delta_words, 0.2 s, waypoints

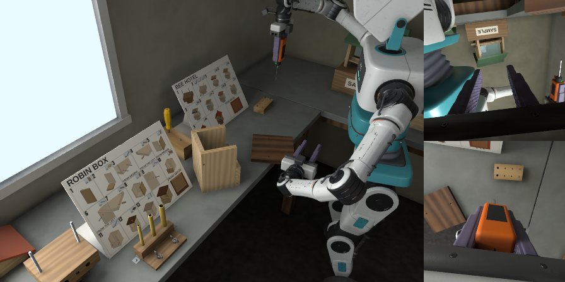R 304 654 1497, 0 100 0, 62 0 79, 42. L 401 873 1102, 53 -5 85, -85 3 53, 48. Base. Camera 985, -1 61 79, 100 1 0

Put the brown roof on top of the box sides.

R up 1 close 10 L right 3 down 7 near 15 tipnear 3 ccw 4 tipright 13 close 6 B500500500
